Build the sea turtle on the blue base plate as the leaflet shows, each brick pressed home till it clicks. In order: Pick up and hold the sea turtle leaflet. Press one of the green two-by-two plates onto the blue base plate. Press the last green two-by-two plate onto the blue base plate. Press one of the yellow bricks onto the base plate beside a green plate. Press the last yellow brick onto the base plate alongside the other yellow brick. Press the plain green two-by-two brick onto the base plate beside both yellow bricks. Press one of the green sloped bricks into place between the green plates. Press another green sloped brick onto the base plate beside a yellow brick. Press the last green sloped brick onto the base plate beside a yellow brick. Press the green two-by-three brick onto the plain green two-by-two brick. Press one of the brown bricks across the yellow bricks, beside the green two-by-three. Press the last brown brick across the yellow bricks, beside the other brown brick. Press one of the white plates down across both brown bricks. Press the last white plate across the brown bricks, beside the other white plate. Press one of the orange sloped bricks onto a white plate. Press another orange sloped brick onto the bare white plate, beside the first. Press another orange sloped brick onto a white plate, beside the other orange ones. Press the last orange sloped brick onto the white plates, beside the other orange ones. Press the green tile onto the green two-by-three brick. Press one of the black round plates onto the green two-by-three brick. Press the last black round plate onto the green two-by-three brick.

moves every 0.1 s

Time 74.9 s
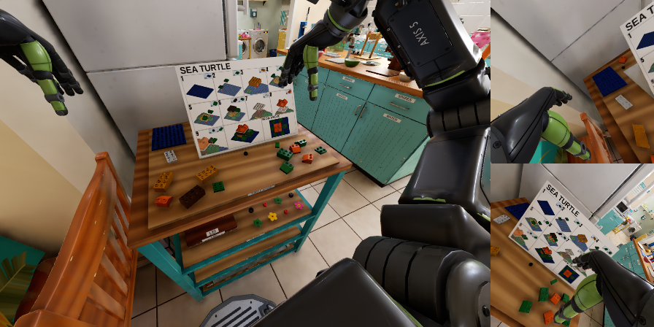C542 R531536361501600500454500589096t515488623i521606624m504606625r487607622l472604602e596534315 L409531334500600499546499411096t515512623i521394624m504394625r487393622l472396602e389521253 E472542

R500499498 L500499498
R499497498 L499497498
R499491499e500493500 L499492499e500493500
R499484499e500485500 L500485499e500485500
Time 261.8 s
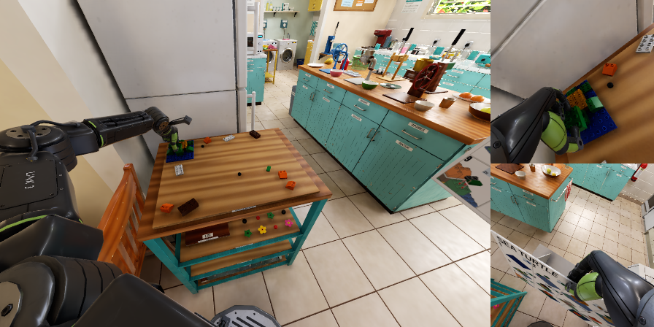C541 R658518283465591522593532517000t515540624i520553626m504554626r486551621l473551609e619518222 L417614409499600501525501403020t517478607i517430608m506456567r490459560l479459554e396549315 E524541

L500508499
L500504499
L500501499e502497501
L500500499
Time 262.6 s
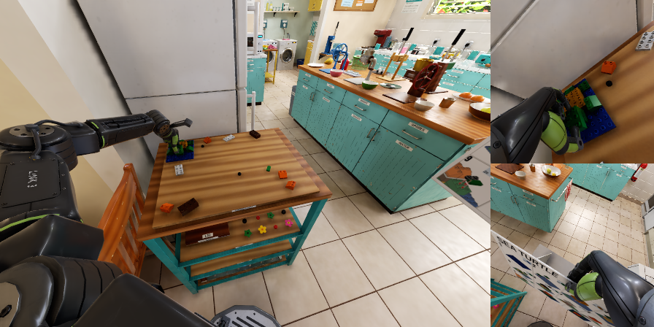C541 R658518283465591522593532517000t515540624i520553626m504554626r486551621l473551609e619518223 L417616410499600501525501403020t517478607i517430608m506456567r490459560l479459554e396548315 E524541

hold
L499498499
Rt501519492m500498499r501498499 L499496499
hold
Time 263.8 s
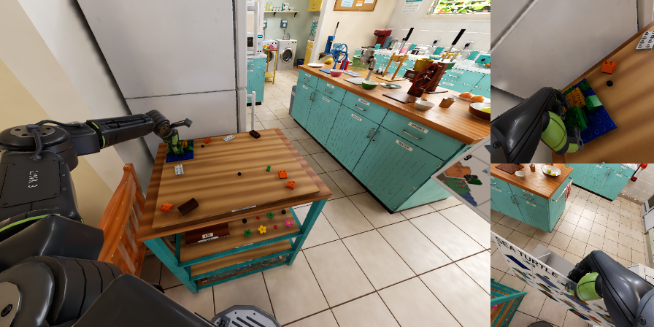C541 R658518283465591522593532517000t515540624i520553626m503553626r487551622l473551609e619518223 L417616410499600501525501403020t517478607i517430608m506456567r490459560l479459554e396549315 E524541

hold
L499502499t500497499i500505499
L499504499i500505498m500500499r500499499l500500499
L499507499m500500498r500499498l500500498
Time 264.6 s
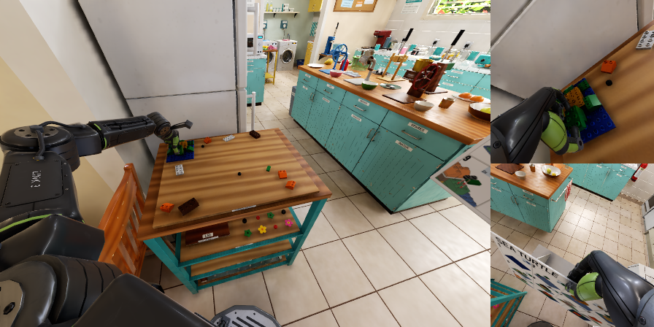C541 R658518283465591522593532517000t515540624i520553626m503553626r487551622l473551609e618518224 L417617411499600502525502403021t517478606i517430607m506455564r490457556l478458551e397549317 E524541

L498512499
L498513499
hold
hold
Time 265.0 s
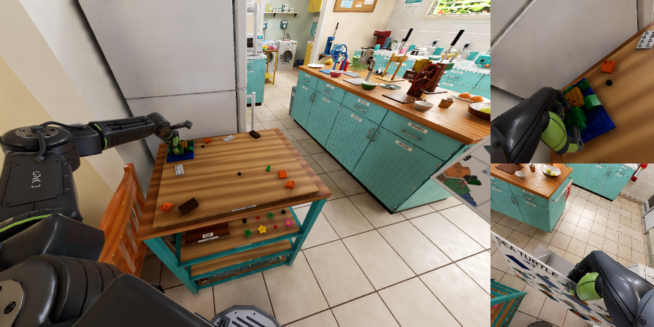C541 R658518283465591522593532517000t515540624i520553626m503553626r487551622l473551609e618518224 L417618411500600502525502403021t517478606i517429606m506455563r490457556l478458551e397550317 E524541

L498514499
L498517499499500500500
L498518499
L498519499
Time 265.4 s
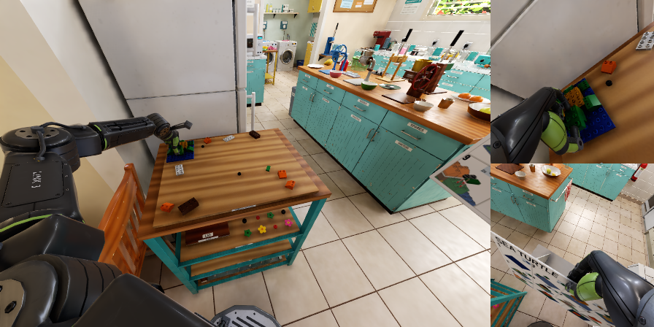C541 R658518284465591522593532517000t515540624i520553626m503553626r487551622l473551609e618518224 L417618411500600503525503403021t516478605i517429606m506455563r490457556l478458551e396550317 E524541

L498520499
L497521499
L497521498
hold
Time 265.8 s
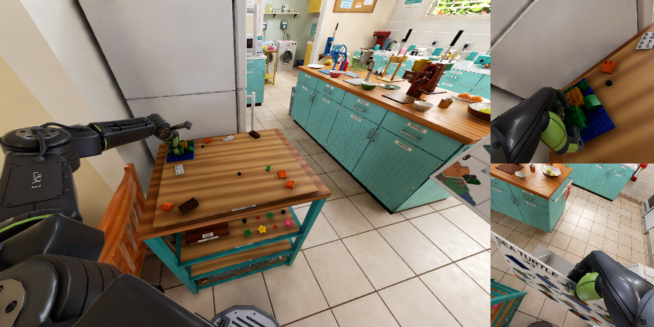C541 R658518284465591522593532517000t515540624i520553626m503553626r487551622l473551609e618518225 L417618411501600504525503403021t516478605i517429606m506455563r490457556l478458551e396550317 E524541

hold
L497521499497500501500
hold
hold
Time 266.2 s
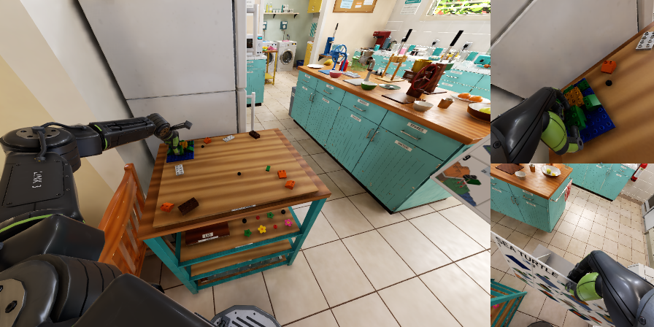C541 R658518284465591522593532517000t515540624i520553626m503553626r487551622l473551609e618518225 L417618411501600503525503403021t516478605i517429606m506455563r490457556l478458551e396550318 E524541

hold
L497522498
hold
L497523498
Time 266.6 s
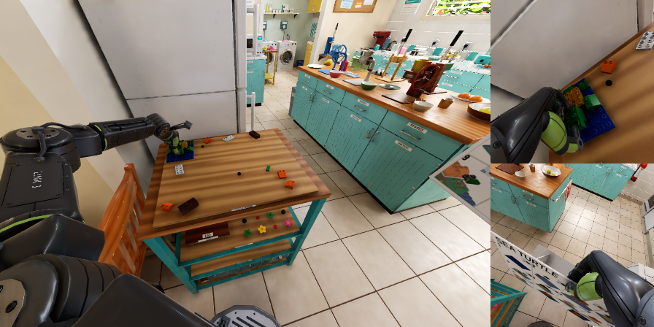C541 R658518284465591522593532517000t515540624i520553626m503553626r487551622l473551609e618518225 L417618411501600503525503403021t516478605i517428606m506455563r490457556l478458551e396550318 E524541

L497523497
hold
hold
L496524497
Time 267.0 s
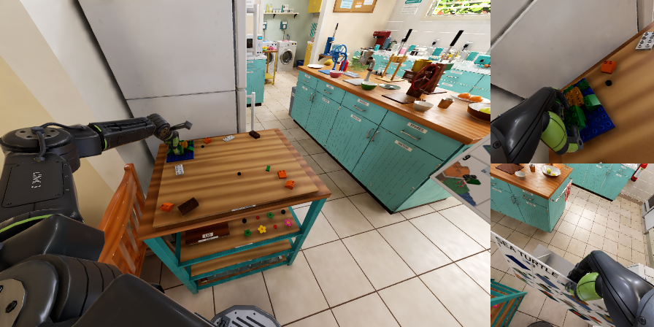C541 R658518284465591522593532517000t515540624i520553626m503553626r487551622l473551609e618518225 L417618411501600503525503403021t516477604i517428605m506455563r490457556l478458551e396550317 E524541

hold
hold
hold
L496514498
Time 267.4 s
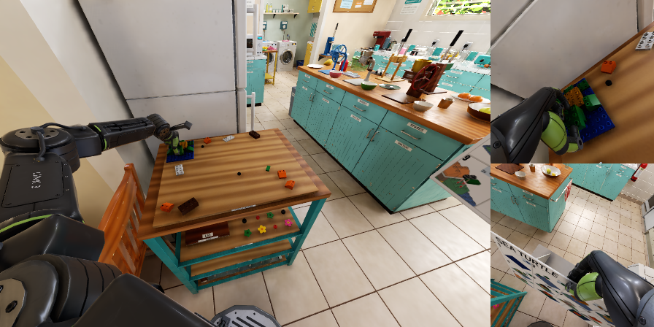C541 R658518284465591522593532517000t515540624i520553626m503553626r487551622l473551609e618518225 L417618411501600503525503403021t516477604i517428605m506455563r490457556l478458551e396550317 E524541

L496506498
L497505498
L497505497
hold
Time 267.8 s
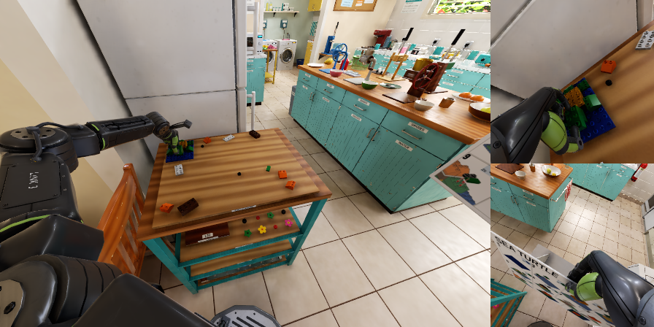C541 R658518283465591522593532517000t514540624i520553626m503553626r487551622l473551609e618518223 L417617410500600502525502403021t517478606i517429607m506455563r490457556l478458551e396550315 E524541

hold
L497507497498500501500t500497499i500505499
L497506498t500499500i500502500
L497502498t500501500i500499500
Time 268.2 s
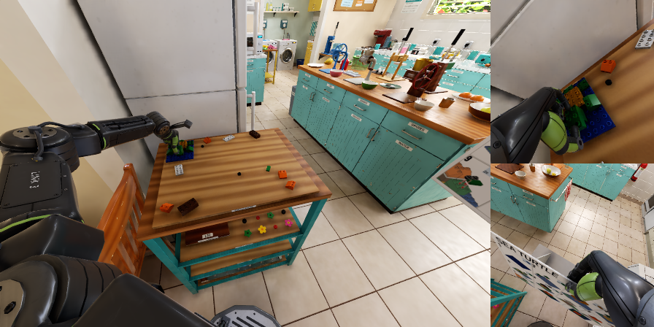C541 R658518283465591522593532517000t515540624i520553626m503553626r487551622l473551609e618518223 L417617410500600501524501403021t517478606i517429606m506455563r490457556l478458551e396550316 E524541

L497497498t500504500i500497500
L497495498499500500500t498504500i499496500
Lt499503500
Li500498501m500501503r500501502l500501502
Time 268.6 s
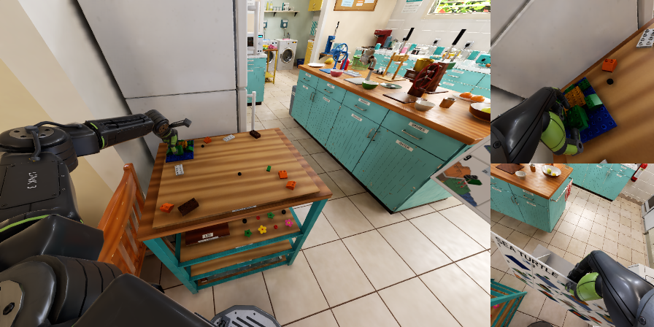C541 R658518283465591522593531517000t515540624i520553626m503553626r487551622l473551609e619518222 L416616409499600500524500403026t515482606i516425606m506455563r490457556l478458551e396549315 E524541

Li500499501m500501506r500503504l501502503
Lm500500506r500502506l501502506
Lm500500506r500501505
L500497501t501496500i500505500m500501506r500500506l500501505
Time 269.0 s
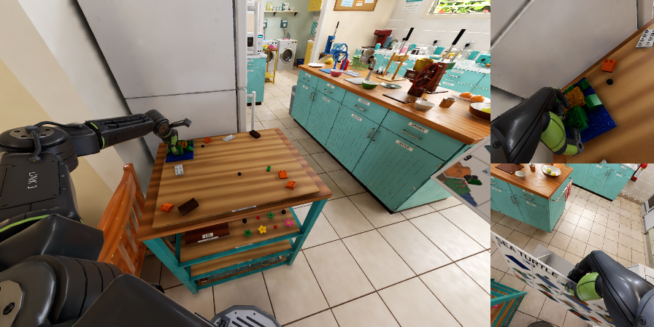C541 R658518283465591522593532517000t515540624i520553626m503553626r487551622l473551609e619518222 L417616409499600500524500403026t516482606i516424607m506456571r490460563l479461557e396549315 E524541

L501493506500499500500
L501492507i501505500
L501495503t500498500i500505500
Lt500498500i500504500
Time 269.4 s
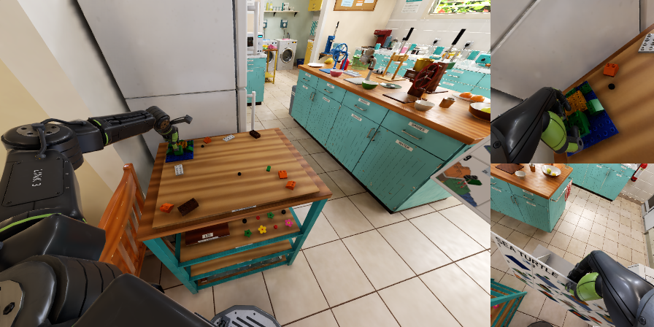C541 R658518283465591522593532517000t515540624i520553626m503553626r487551622l473551609e619518222 L417614411499600499525500403018t516477606i517432607m506457575r490460566l478461560e398549316 E524541

Lt500502500i500504500
Lt500504500i501504500
Li501504500
Li501504500
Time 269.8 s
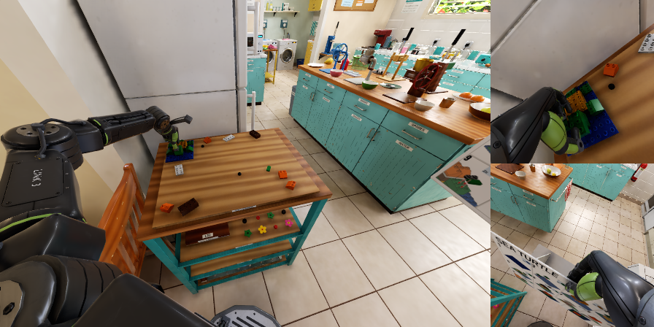C541 R658518283465591522593532517000t515540624i520553626m503553626r487551622l473551609e619518222 L417614411499600500525500403019t517481606i518436607m506457575r490460566l478461560e398549317 E524541

Li500504500
Li500504500
Li500504500
Li501505500
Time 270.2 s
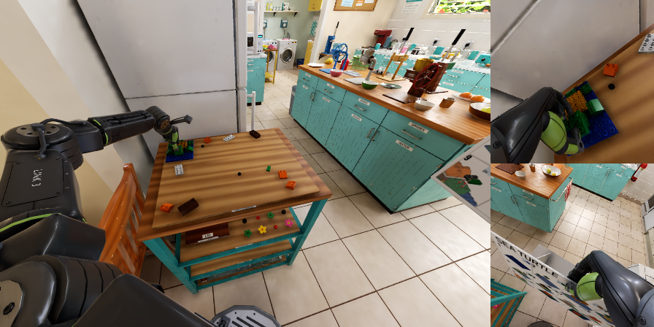C541 R658518283465591522593532517000t515540624i520553626m503553626r487551622l473551609e619518222 L417614411499600500525500403017t517481606i518441608m506457575r490460566l478461560e398549317 E524541

Li501505500
Li501505500
Li500505500
Lt500499500i499500500
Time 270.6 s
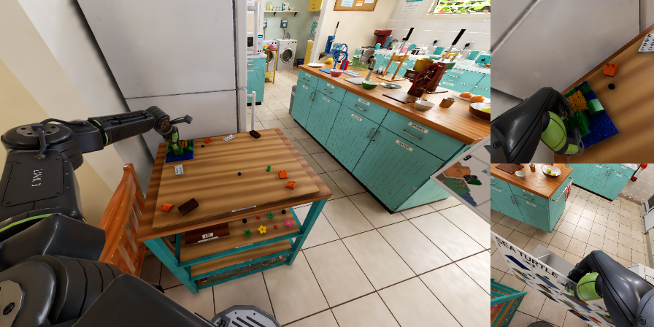C541 R658518283465591522593532517000t515540624i520553626m503553626r487551622l473551609e619518222 L417614411499600500525500403014t516481606i519447608m506457575r490460566l478461560e398549316 E524541

Lt500496499i500502498m500500498r500500499l501499499
Lt500496500i500502500m500499500r500501500l501500500
L499500499t500496500r500501500
L499503499t501496501m500500501r500500501
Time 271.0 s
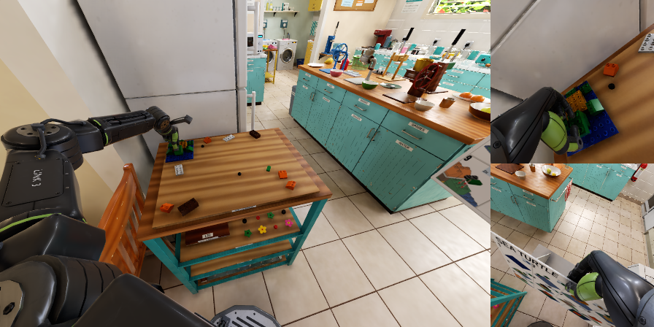C541 R658518283465591522593532517000t515540624i520553626m503553626r487551622l473551609e619518222 L417614411499600500525500403008t516476606i519448608m506456574r490460566l479461560e398549317 E524541

L500505499t501495500r500499500
L500505499t501495500
L500505499t500495500
L499507498t500495500
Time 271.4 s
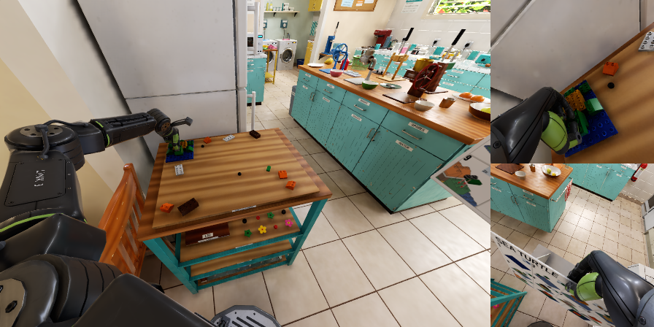C541 R658518283465591522593532517000t515540624i520553626m503553626r487551622l473551609e619518223 L417616412500600500525500403001t517469606i519449607m506457574r490460566l479461560e398549317 E524541

L499509498t500495500
L499511498499500500500t500495500
L499512498t500496501
L498513498t500496501
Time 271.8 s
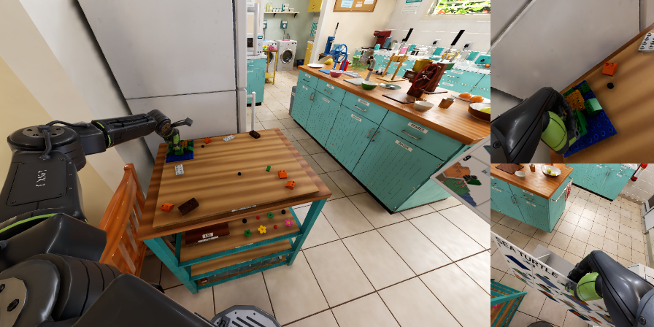C541 R658518283465591522593532517000t515540624i520553626m503553626r487551622l473551609e618518224 L417617413500600501525501403000t517464605i520450606m506457574r490460566l479461560e398550318 E524541

L498514499t501496501
hold
L497515498t501497501
hold
Lt500498502
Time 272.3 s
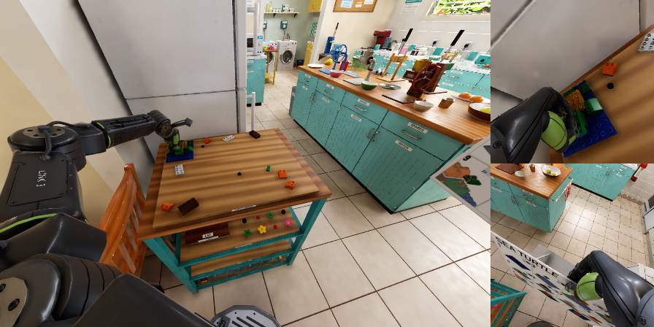C541 R658518283465591522593532517000t515540624i520553626m503553626r487551622l473551609e618518224 L417617413501600501525501403000t517461605i520450605m506457574r490460566l479461560e398550318 E524541

Lt500498502
hold
L498511499t500498502i499497503
L498502499t501501501i500499502
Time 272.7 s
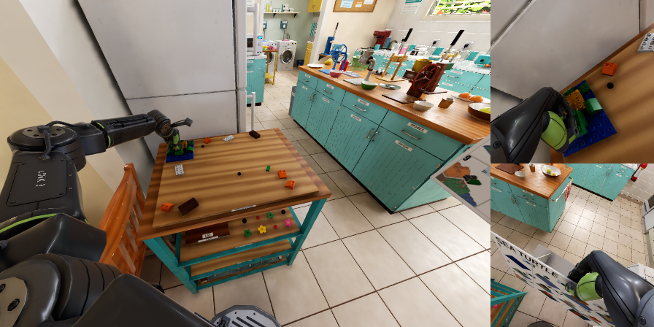C541 R658518283465591522593532517000t515540624i520553626m503553626r487551622l473551609e618518224 L417617413500600501525501403000t517460605i519449606m506457574r490460566l479461560e398550318 E524541

L498491499t501498499i500502500m500500498r500500498l500499498
L498478500t501495497i501505498m500500497r500500497l500500497
L499472499t501493497i501506497m500500497r500500497l501500497
L500481497t501493497i501506497m500500497r500500497l501500497
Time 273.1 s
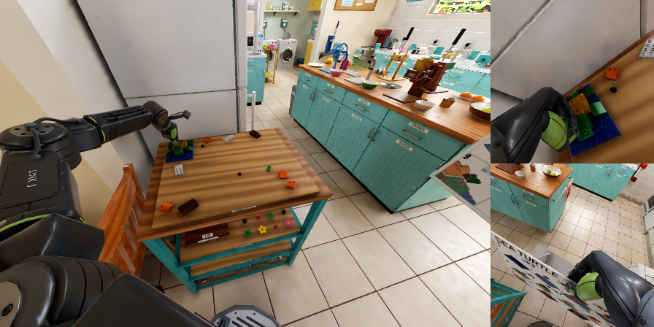C541 R658518283465591522593532517000t514540624i520553626m503553626r487551622l473551609e619518222 L417610411500600499525500403000t517460605i520450606m507457572r490460563l479461557e398548315 E524541

Lm500500497r500500497
Lm500500497r500500497l500500498
Lt501493496m500500497r500500497l500500498
Lt501494497m500500497l500499498
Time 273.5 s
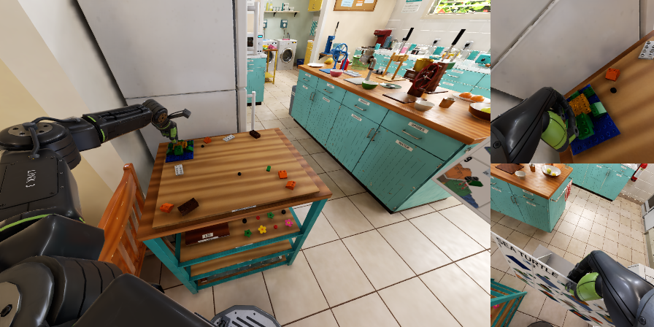C541 R658518283465591522593532517000t515540624i520553626m503553626r487551622l473551609e619518222 L417608411500600499525500403000t517460606i519450607m507456567r490460559l479461554e397548316 E524541

Lt501498499i501502499r500500498l500500498
L499493499t500501500i500498500m499500500r499500500l501500500
L499486499t500508502i499489501m500500504r500500502l501501502
L500482499t500513501i498484501m500500506r500500506l500501506
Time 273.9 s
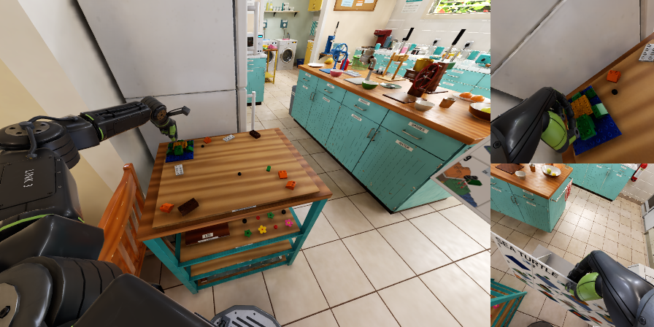C541 R658518283465591522593532517000t514540624i520553626m503553626r487551622l473551609e619518222 L417606412500600499525500403000t517463606i519446607m506456568r490460559l479461553e397547316 E524541

L500482499t500511499i498485500m500500506l500500505
L500488499t500508499m500500504r500500504
L499495499t500503500i499497500l500500502
Lm500500501r500500502
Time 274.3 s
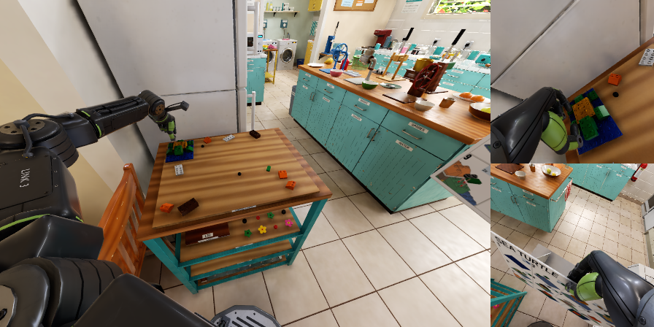C541 R658518283465591522593532517000t514540624i520553626m503553626r487551622l473551609e619518222 L417601412500600499525500403015t517475606i517431607m506457574r490460565l479461559e397546315 E524541

Ll500500501
hold
B502501494
B505502483
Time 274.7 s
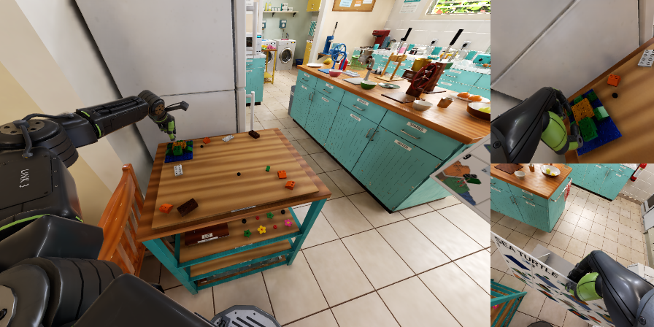C541 R658518283465591522593531517000t514540624i520553626m503553626r487551622l473551609e619518223 L417601412500600499525500403015t517475606i517431608m506457574r490460566l479461560e397546315 E524541

B509504469
B513506455
B516508444
B518509436
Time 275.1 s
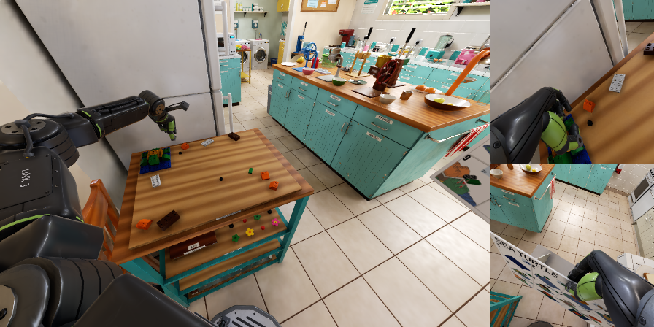C541 R658518283465591522593532517000t514540624i520553626m503553626r487552622l473551609e619518223 L417601412500600499525500403015t517475606i517431608m506457574r490460566l479461560e397546316 E524541

L500499499 B520509430
B522510426
B521510426
B520509429
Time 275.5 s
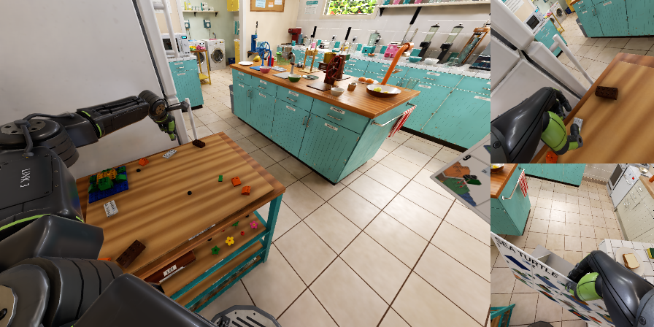C541 R658518283465591522593532517000t514540624i520553626m503553626r487551622l473551609e619518222 L417601412500600499525499403015t517475606i517431608m506457574r490460566l479461560e397546315 E524541

B519508435
B517507443
B513506454
B509505467
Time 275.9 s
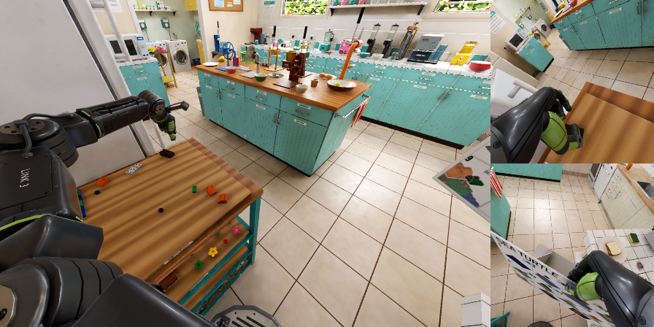C541 R658518283465591522593532517000t514540624i520553626m503553626r487551622l473551609e619518223 L417601411499600499525499403015t517475606i517431608m506457574r490460566l479461560e396546313 E524541

B505503481
hold
hold
hold
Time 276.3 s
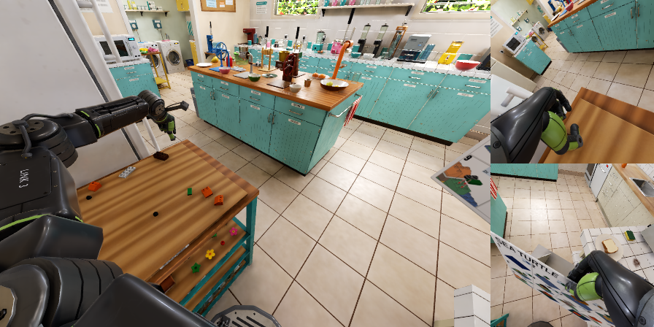C541 R658518283465591522593531517000t514540624i520553626m503553626r487551622l473551609e619518222 L417601411500600499525500403015t517475606i517431608m506457574r490460566l479461560e397546315 E524541

hold
hold
L495501499500503500500
L490503497500506500500
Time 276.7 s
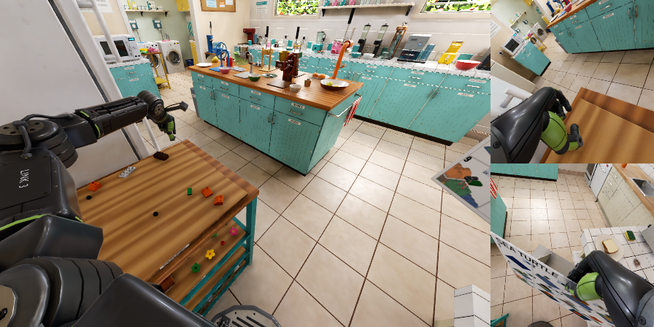C541 R658518283465591522593532517000t514540624i520553626m503553626r487551622l473551609e618518222 L416602411499600499522499403015t517475606i517431608m506457574r490460566l479461560e396546315 E524541

L485505495500510500500
L483507495500515500500
L481508496501517499500
L480508496501517499500
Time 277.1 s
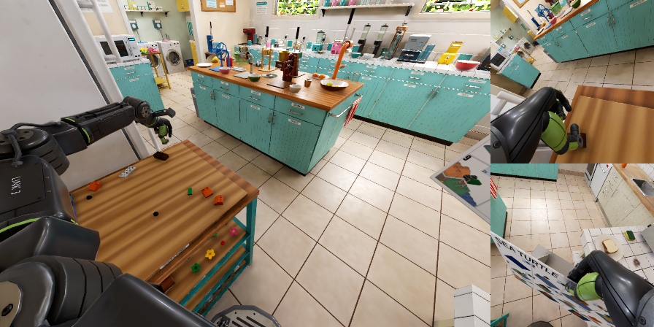C541 R658518283465591522593532517000t514540624i520553626m503553626r487551622l473551609e619518222 L410605410500600499504499400015t517475606i517431608m506457574r490460566l479461560e393549312 E524541

L479508495500517500500
L480508495500517500500
L480508495501517500500
L481508496501517500500
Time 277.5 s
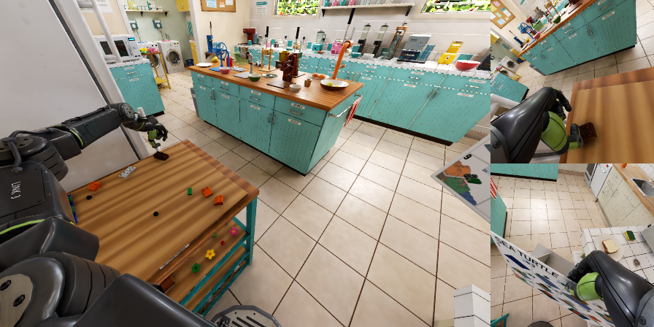C541 R658518283465591522593532517000t514540624i520553626m503553626r487551622l473551609e619518222 L400609408500600500476500403015t517475606i517431608m506457574r490460566l479461560e391552310 E524541

L484507496500515500500
L489507497500511500500
L493508497
R500498498 L497508498
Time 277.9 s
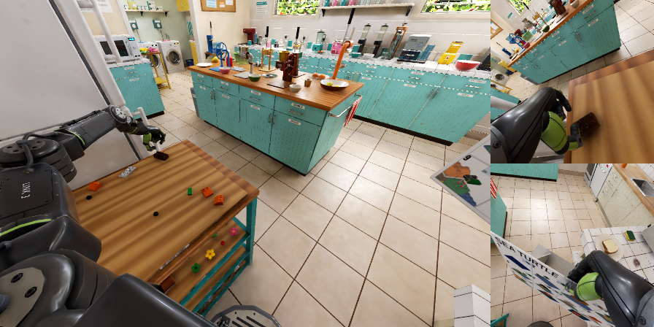C541 R658518283465591522593532517000t514540624i520553626m503553626r487551622l473551609e619518222 L396613408500600500464500407015t517475606i517431608m506457574r490460566l479461560e393555312 E524541

L498505499
hold
L501499499500501500500
hold
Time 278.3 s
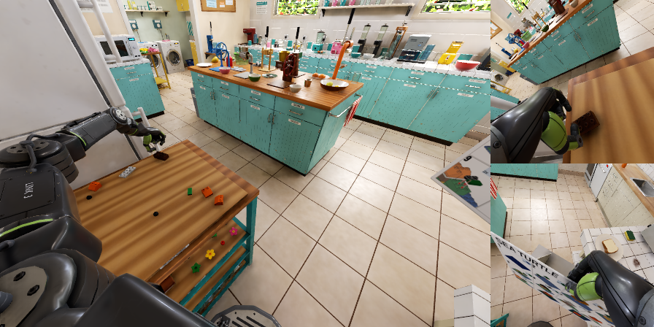C541 R658518283465591522593531517000t514540624i520553626m503553626r487551622l473551609e619518222 L395614408500600499463500407015t517475606i517431608m506457574r490460566l479461560e393556312 E524541

hold
L500502497
L500507495501499500500
L500512495
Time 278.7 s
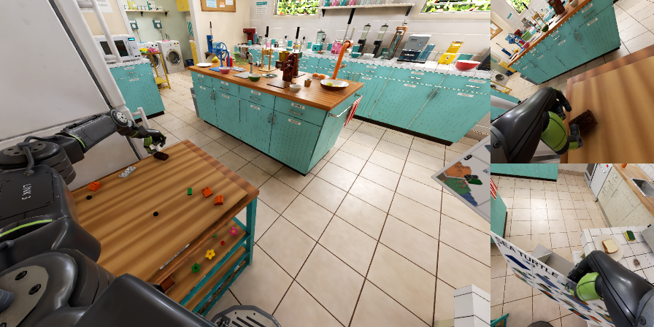C541 R658518283465591522593532517000t514540624i520553626m503553626r487551622l473551609e619518222 L395617407500600500464500407015t517475606i517431608m506457574r490460566l479461560e392556311 E524541

L500513496
L500512497
L499510499
L500507499
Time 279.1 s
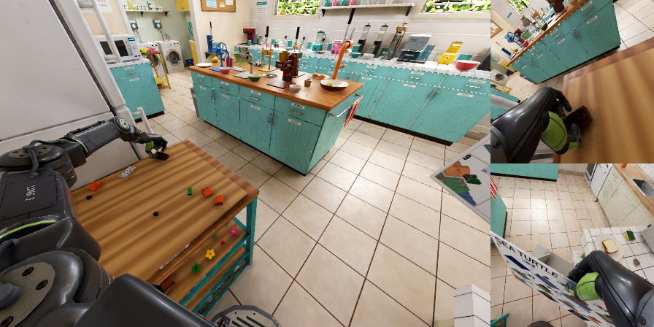C541 R658518283465591522593532517000t514540624i520553626m503553626r487551622l473551609e619518223 L395622406500600500464500407015t517475606i517431608m506457574r490460566l479461560e392558311 E524541

L500503499
hold
L500499499
hold
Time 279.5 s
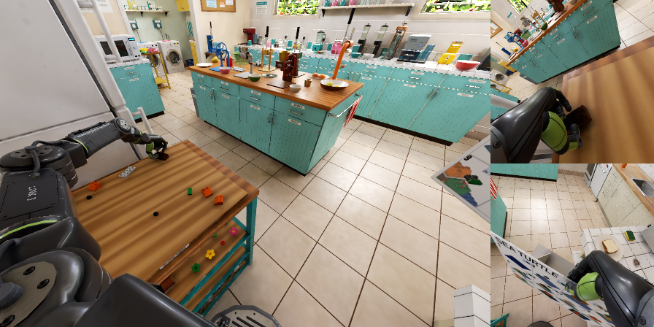C541 R658518283465591522593531517000t514540624i520553626m503553626r487551622l473551609e619518223 L395623406500600500464500407015t517475606i517431608m506457574r490460566l479461560e392559311 E524541

hold
L500500499t500495500i500505500
L500501499
Li500505500
